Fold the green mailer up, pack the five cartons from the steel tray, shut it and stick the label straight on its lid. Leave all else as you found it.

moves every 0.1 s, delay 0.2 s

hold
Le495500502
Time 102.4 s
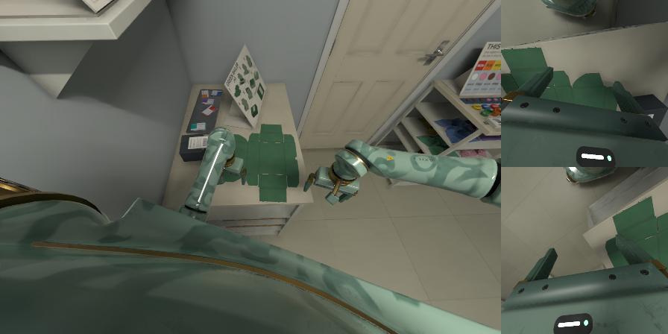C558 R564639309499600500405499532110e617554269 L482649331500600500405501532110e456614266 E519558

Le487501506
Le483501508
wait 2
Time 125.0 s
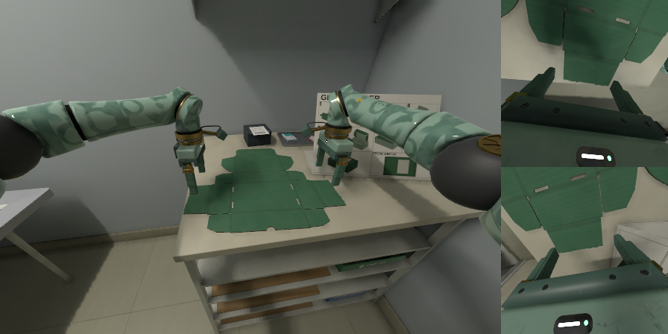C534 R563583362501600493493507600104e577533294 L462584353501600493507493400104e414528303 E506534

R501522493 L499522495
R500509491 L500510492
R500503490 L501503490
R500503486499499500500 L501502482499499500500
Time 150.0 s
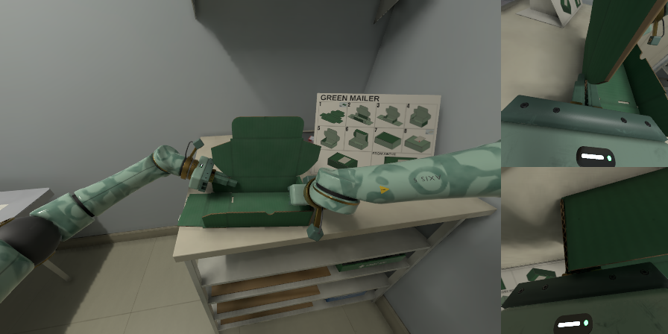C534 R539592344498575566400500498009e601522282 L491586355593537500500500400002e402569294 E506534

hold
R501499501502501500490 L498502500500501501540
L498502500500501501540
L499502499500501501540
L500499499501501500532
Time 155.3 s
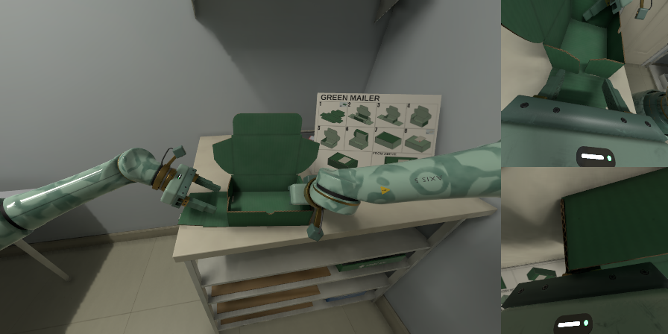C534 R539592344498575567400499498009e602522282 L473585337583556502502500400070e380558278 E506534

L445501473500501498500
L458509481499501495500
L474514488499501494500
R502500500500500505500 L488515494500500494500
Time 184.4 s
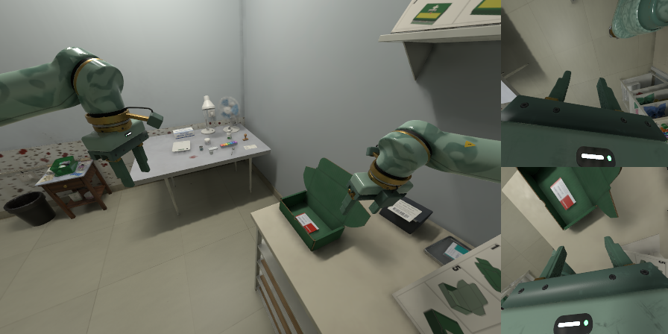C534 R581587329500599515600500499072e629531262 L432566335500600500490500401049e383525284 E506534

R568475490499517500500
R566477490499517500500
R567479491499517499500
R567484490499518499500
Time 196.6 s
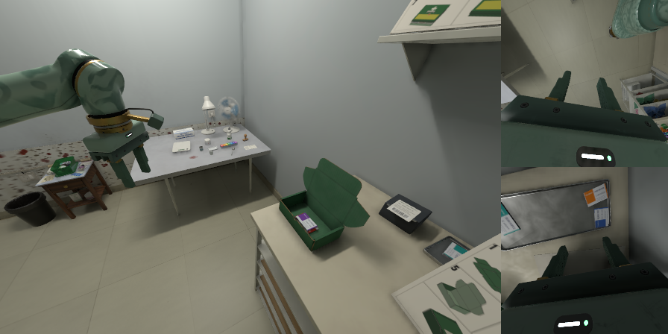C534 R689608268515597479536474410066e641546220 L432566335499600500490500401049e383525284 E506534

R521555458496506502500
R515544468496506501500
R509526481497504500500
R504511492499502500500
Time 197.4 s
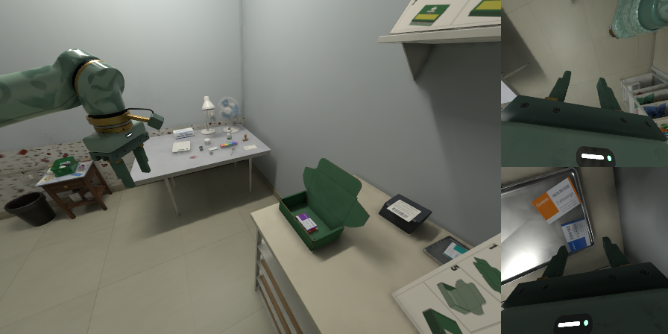C534 R697632251509595470528469409066e641549226 L432566335499600500490500401049e383525284 E506534

R501507500500500500460
R502514500500500500460
R503520500500500500460
R503523500500500500477
R501522500
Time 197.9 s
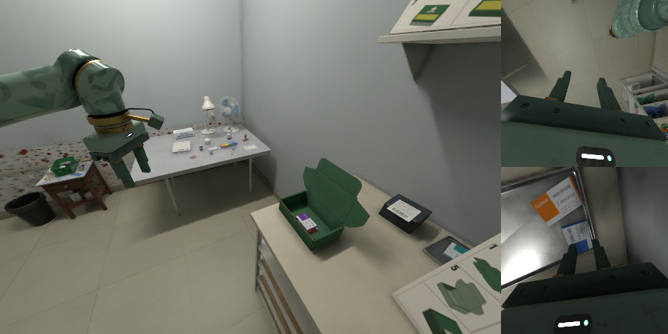C534 R698637251509595470528469409021e640551231 L432566335499600500490500401049e383525284 E506534

R500517500
R500509500
hold
hold
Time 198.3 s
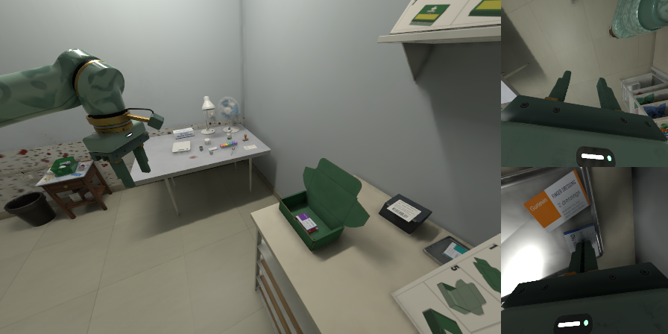C534 R698645251509595470527469409003e639556236 L432566335499600500490500401049e383525284 E506534

hold
R500502500
R500503501
R498503507
R495503515
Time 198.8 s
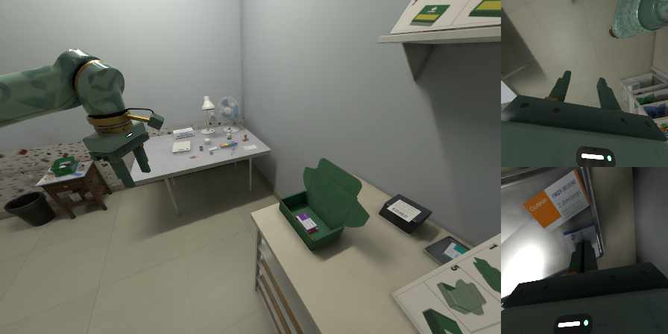C534 R699645251509595470527469409003e639557237 L432566335500600500490500401049e384525284 E506534

R492503526
R490503532
R490502529
R492503522
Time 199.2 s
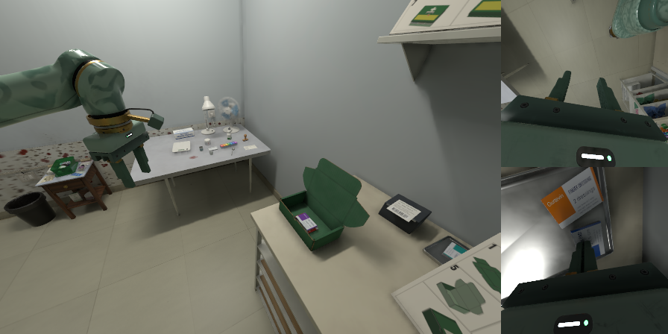C534 R696645260509595470527468409003e638558242 L432566335499600500490500401049e384525284 E506534

R497500510
R499498502
R500492500
R500486499502500500500
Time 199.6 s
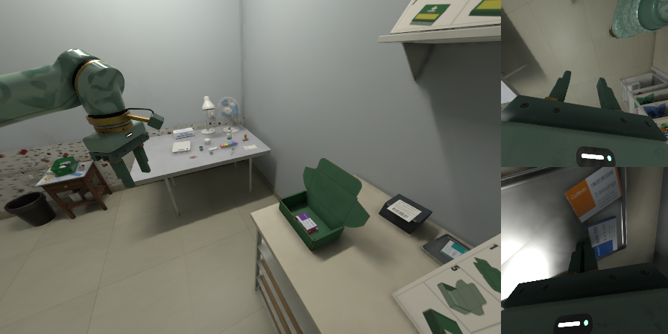C534 R693645265509595470528469409004e636558245 L432566335499600500490500401049e383525284 E506534

R499483498509500500500
R498483498517499500500
R497486498522499500500
R497489499522499499500
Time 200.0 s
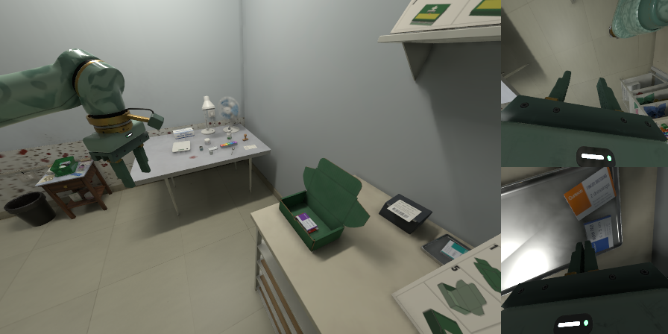C534 R693639265509598482528480406004e640551232 L432566335499600500490500401049e383525284 E506534

R499493500514499499500
hold
hold
R500500499
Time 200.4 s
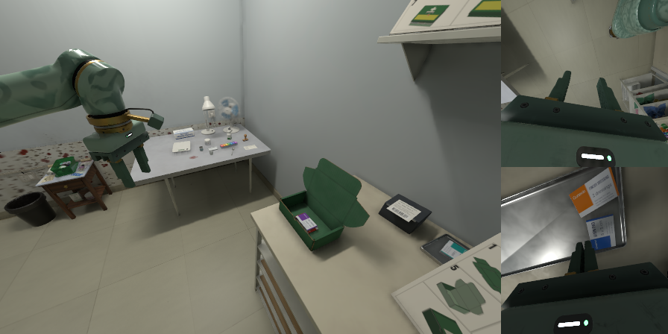C534 R693635265510599503529500404004e640549218 L432566335499600500490500401049e383525284 E506534

R500501497500500501540
R503505491499500502540
R506510486499499503540
R508512483499499503525
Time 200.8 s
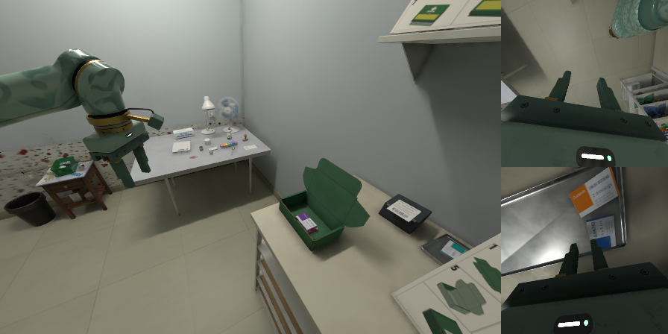C534 R693636264509600502529500404044e641549219 L432566335499600500490500401049e383525284 E506534

R508510483499499503500
R505506489
hold
hold
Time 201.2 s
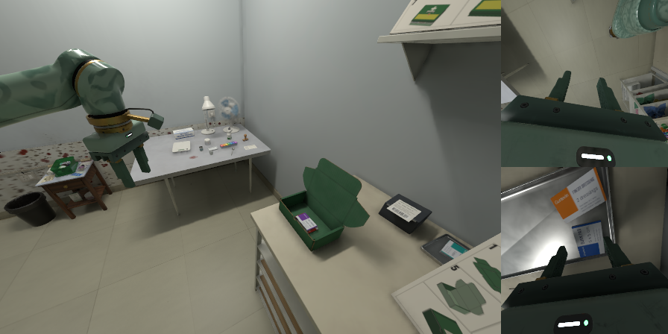C534 R696641258504600501531500405069e640550223 L432566335499600500490500401049e383525284 E506534

hold
R501504498
R501508496
R501513498
R500515499
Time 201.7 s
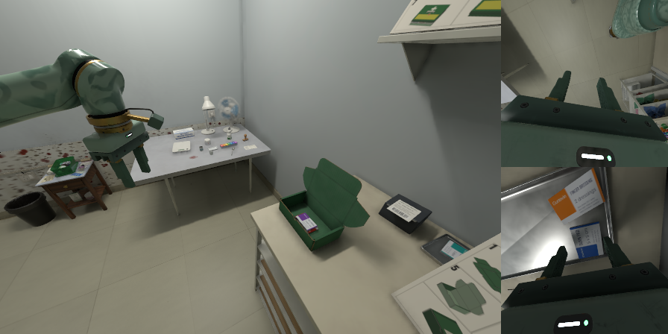C534 R696642257505600501530500405069e640551224 L432566335499600500490500401049e383525284 E506534

R500510499
hold
hold
hold
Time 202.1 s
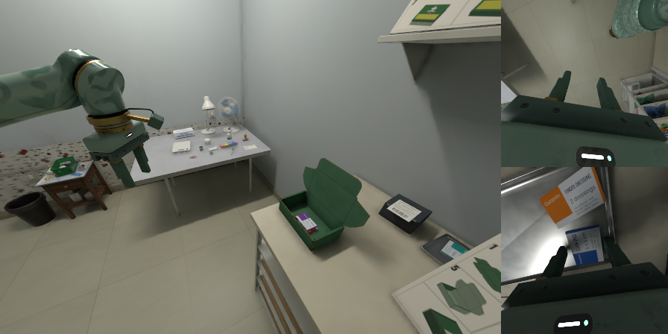C534 R696647256504600501530500405069e640553227 L432566335499600500490500401049e383525284 E506534

hold
R500500501500500499481
hold
R500500500
hold
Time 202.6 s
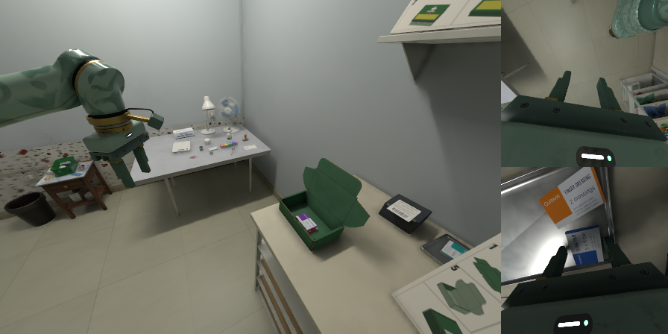C534 R696647257505600501530500405055e640553227 L432566335499600500490500401049e383525284 E506534

R500498499
R500487499
R499476499500500501500
R499471499
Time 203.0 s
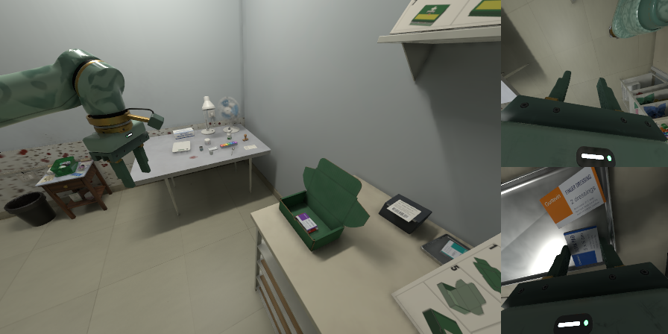C534 R696645257506600501531499405054e640551225 L432566335499600500490500401049e383525284 E506534

R499472500
R499482500
hold
hold
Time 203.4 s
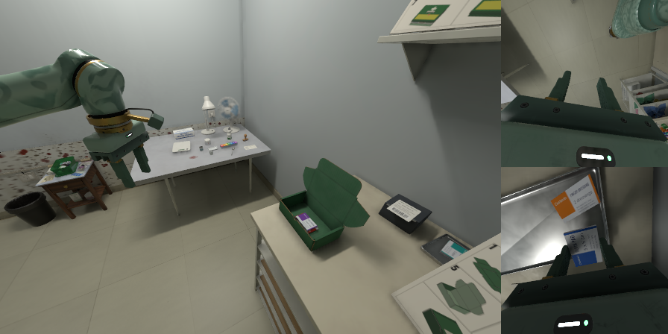C534 R696634257505600501531500405054e640549218 L432566335499600500490500401049e383525284 E506534

hold
R497489507501498499500
R492475515501495498500
R486458526501494498500
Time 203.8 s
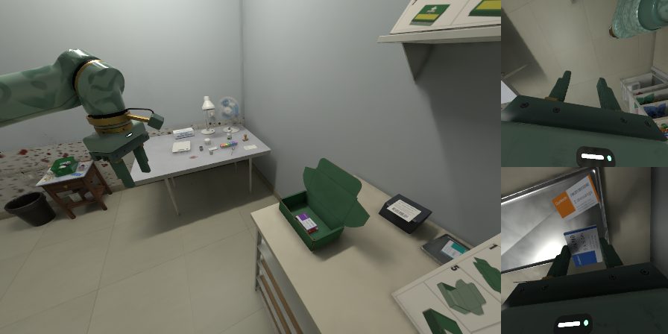C534 R695631259506600502533500406054e640548216 L432566335499600500490500401049e383525284 E506534

R481445535501494498500
R476436543501495498500
R473434547501495498500
R470440547500494498500
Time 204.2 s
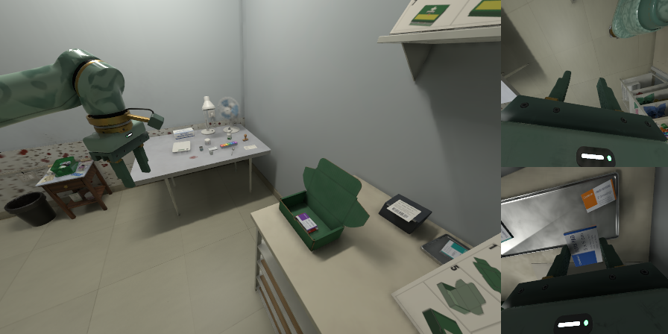C534 R687606274510599505541500409054e640545212 L432566335499600500490500401049e383525284 E506534

R468449546500492499500
R466457546500487500500
R462463547500483500500
R456467548500480500500
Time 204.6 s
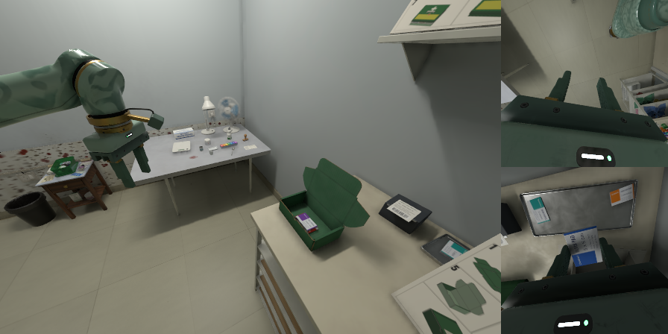C534 R673585293511599507555500416054e641544222 L432566335499600500490500401049e383525284 E506534

R451469548500479500500
R448472545501480500500
R446478541501480500500e494490534
R445485533500480501500e494490529
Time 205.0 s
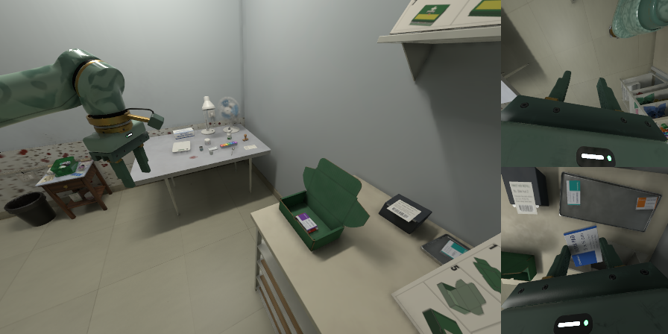C534 R655574311510599510575499433054e639542237 L432566335499600500490500401049e383525284 E506534

R443492526500481501500
R441502518500482501500
R437509512500483501500
R435516508500483501500
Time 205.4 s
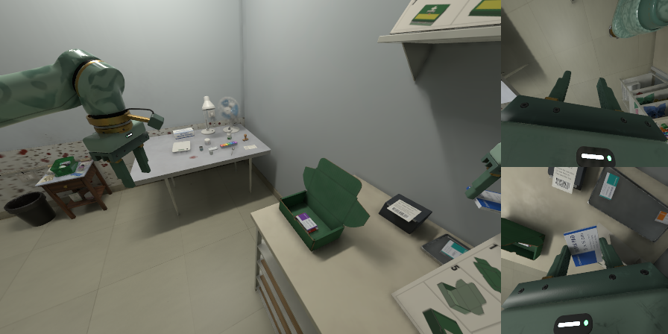C534 R630570323506599512590499457054e637539248 L432566335499600500490500401049e383525284 E506534

R433521507500483501500
R432524507500483501500
R432525508500484501500
R430527508500484501500
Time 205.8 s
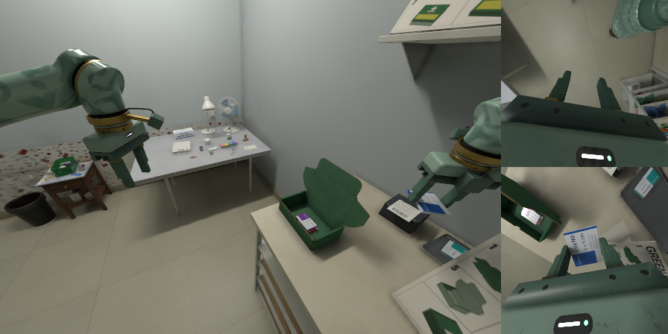C534 R602579326504599513598499481054e633542257 L432566335499600500490500401049e383525284 E506534

R429530509500484501500
R436533511500484501500
R447535514500485501500
R464536523500486501500
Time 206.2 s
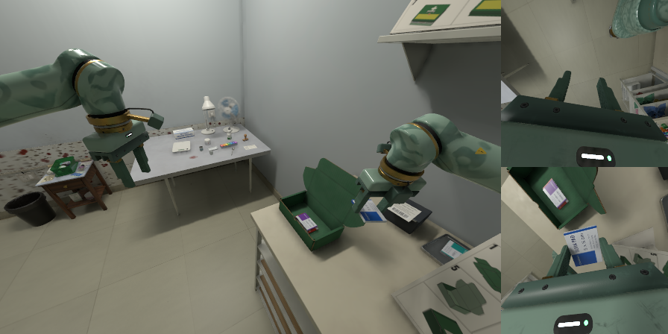C534 R573591330500599513600499505054e624548273 L432566335499600500490500401049e383525284 E506534

R479538534499486500500
R487540549497487499500
R490542560497488499500
R493544556497489499500
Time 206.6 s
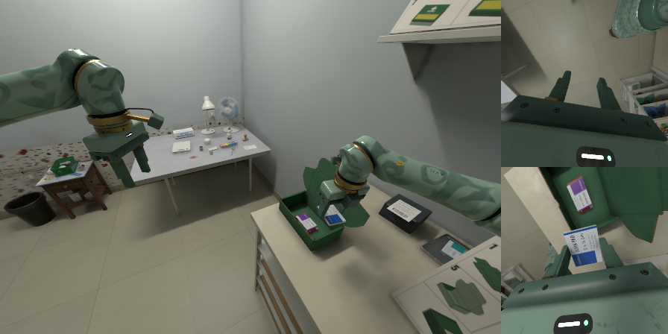C534 R561607345498600509597500526054e610555285 L432566335499600500490500401049e383525284 E506534

R496548544498490499500
R499556524500493499500
R501561508501497499500
R503549500501499499500
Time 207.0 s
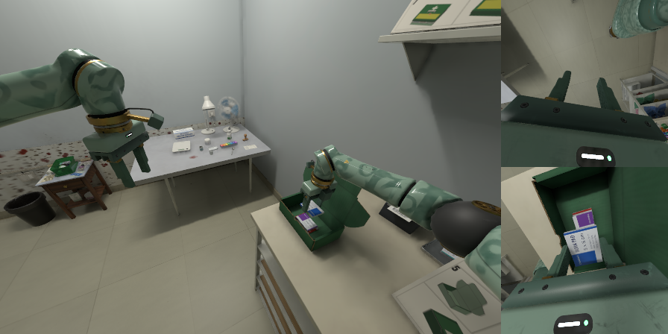C534 R558628363498600504592501540054e589563295 L432566335499600500490500401049e383525284 E506534

R502531499
R502515499
R501506500
hold
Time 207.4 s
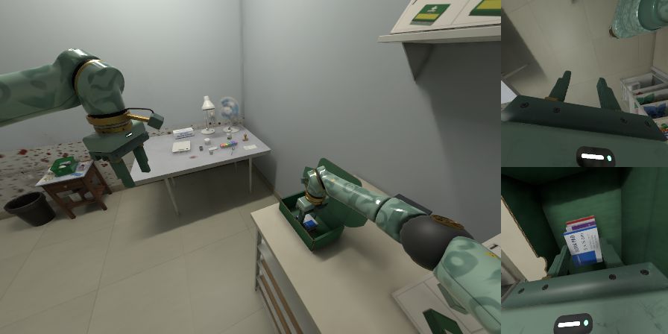C534 R558643364498600505591500541054e583570295 L432566335499600500490500401049e383525284 E506534

R501501499
hold
hold
R501501499500500500515
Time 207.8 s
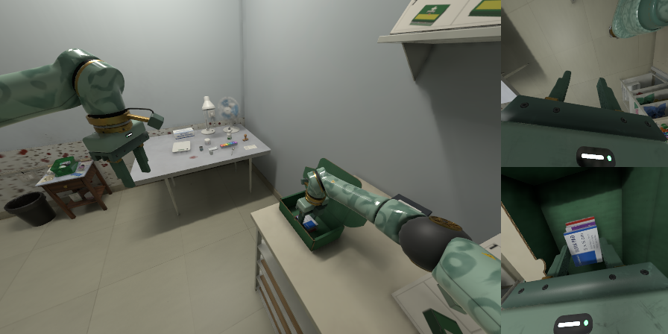C534 R558643364498600505591500541054e583570295 L432566335499600500490500401049e383525284 E506534

hold
hold
hold
R500495499
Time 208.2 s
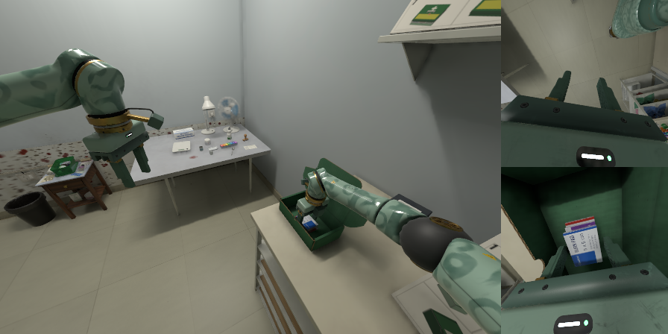C534 R558643364498600505591500541069e583571295 L432566335499600500490500401049e383525284 E506534

R500472500
R501447499500501500500
R501438492501503501500
R502443480502506501500e536477490
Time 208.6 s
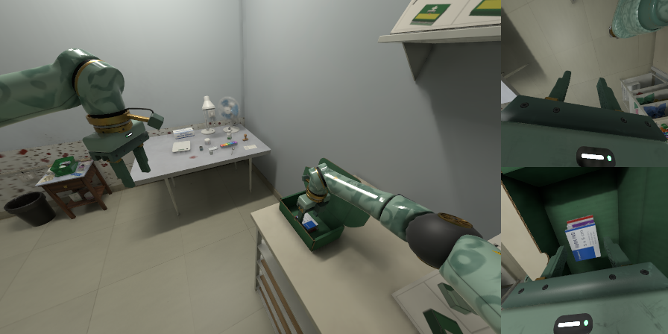C534 R559632363498600505591499540069e588565295 L432566335499600500490500401049e383525284 E506534

R504451463503508501500e546484480
R507457449503509502500
R510460443502510502500
R512461444502510502500
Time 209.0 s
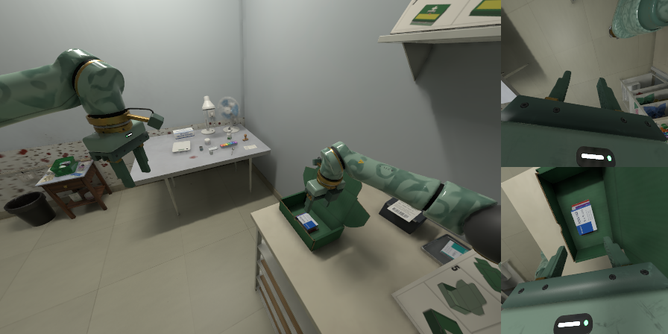C534 R561610349498599511595499531069e607556287 L432566335500600500490500401049e383525284 E506534

R519462457501511501500
R529464471500513501500
R545465482499514501500
R560466487499513500500
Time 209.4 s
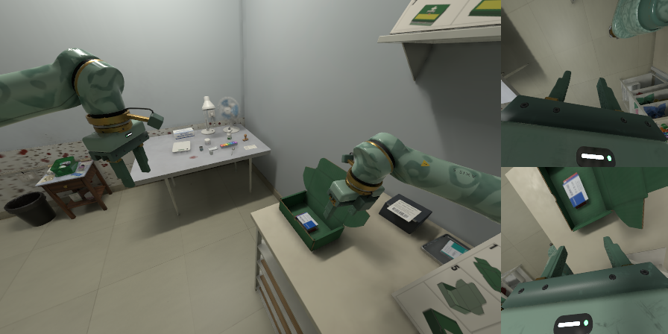C534 R569594331498599515599500514069e622550274 L432566335500600500490500401049e383525284 E506534

R569468489499513500500
R571471489499514500500
R569474490499514500500
R567476491499514499500
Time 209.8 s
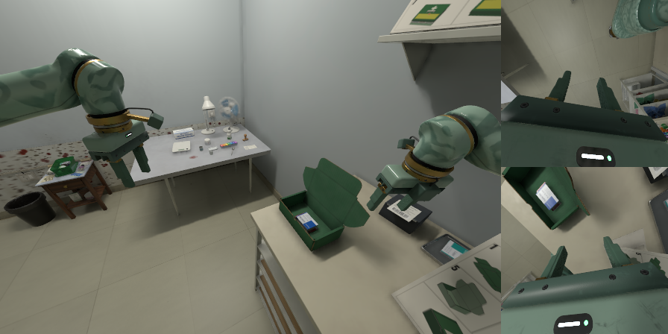C534 R597580326500599514600500494069e633543258 L432566335499600500490500401049e383525284 E506534

R567478491500515499500
R567480491500515499500
R567487489500515499500
R566494486500515498500
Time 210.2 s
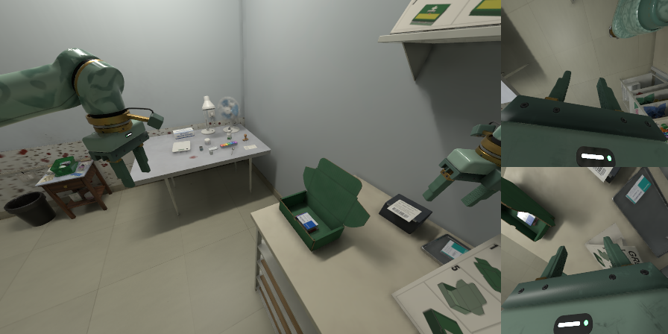C534 R625571323503599514596500474069e637539248 L432566335499600500490500401049e383525284 E506534

R567502483501516496500
R568509479502516495500
R568515475502516495500
R568520472502517495500
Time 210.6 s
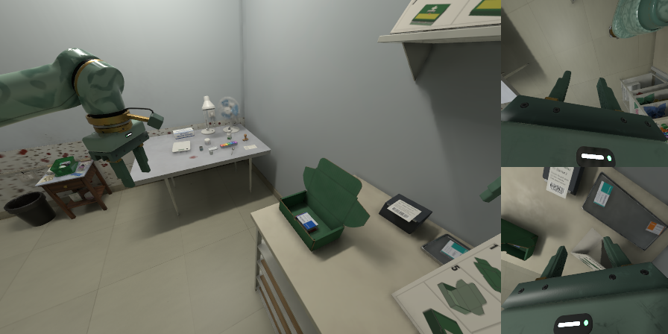C534 R657572315511598514587497450069e639540241 L432566335499600500490500401049e383525284 E506534

R565524470501517494500
R561527468501516494500
R553528467502515494500
R546530466502515494500
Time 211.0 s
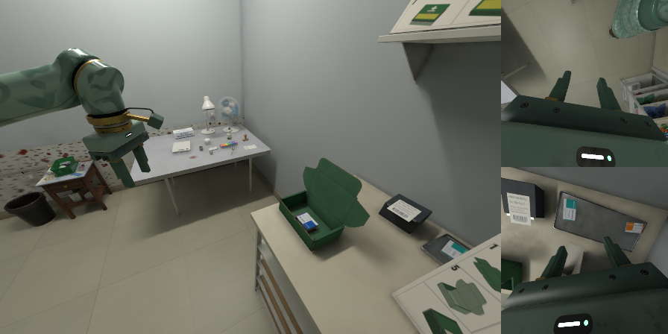C534 R681582305519597512574493433069e640543234 L432566335499600500490500401049e383525284 E506534

R540539463502512495500
R536549459501508496500
R533559456501506497500
R530566455501506497500
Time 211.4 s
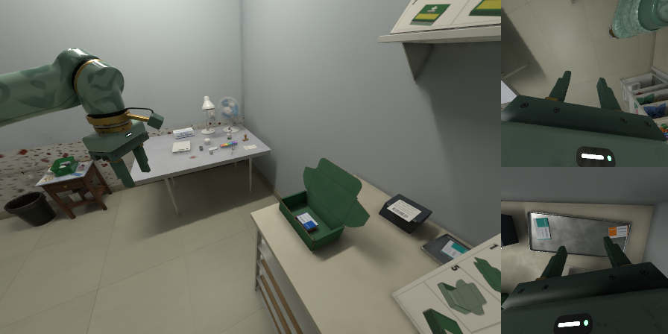C534 R698599290527596510561491421069e641545226 L432566335499600500490500401049e383525284 E506534

R526563457501506496500
R521554463501506496500
R514537474500505497500
R508519486500503498500
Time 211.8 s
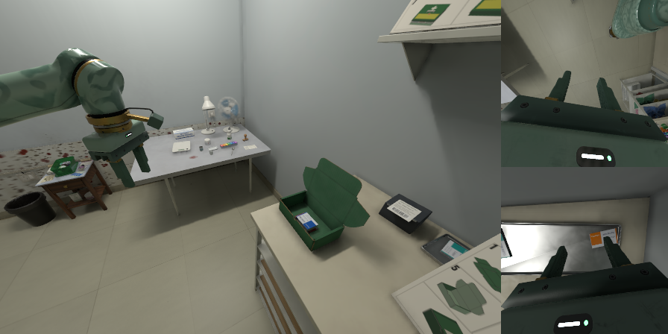C534 R709626273532595508553489416069e641549224 L432566335499600500490500401049e383525284 E506534

R503507494
R501502498500501499500
hold
hold
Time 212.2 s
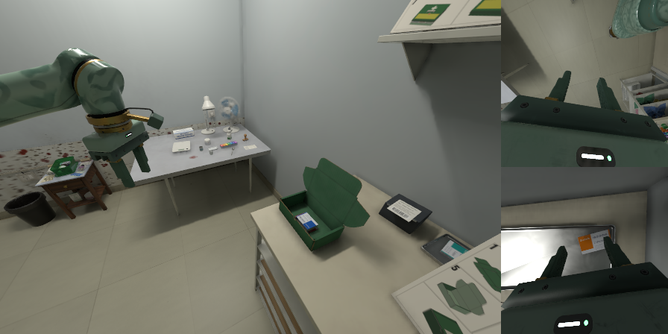C534 R711631269534594507550488414069e640550225 L432566335499600500490500401049e383525284 E506534

R501508500500500500467
R502517500
R502524500
R502526500
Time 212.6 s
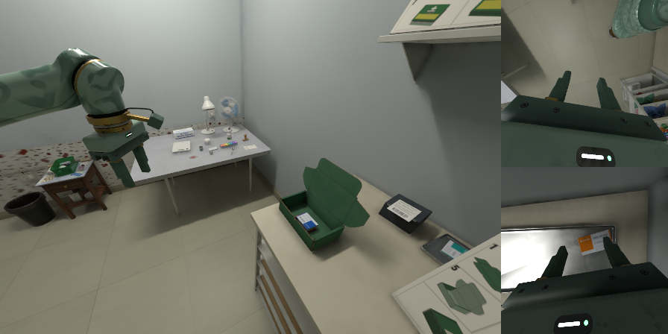C534 R712636269534594507550488414036e640552227 L432566335499600500490500401049e383525284 E506534

R501522500
R501516500
R500509500
hold
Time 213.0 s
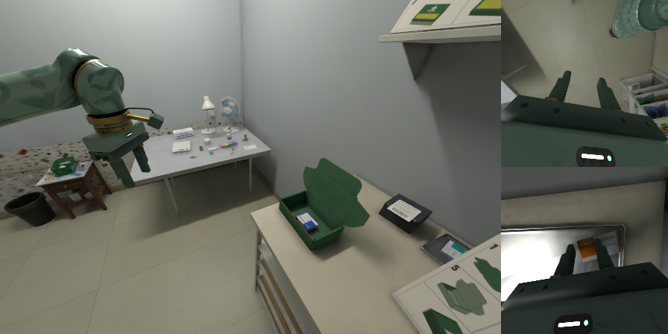C534 R712645269533594507550488414036e639559233 L432566335499600500490500401049e383525284 E506534

hold
R500501500
hold
R498501503
R495501507
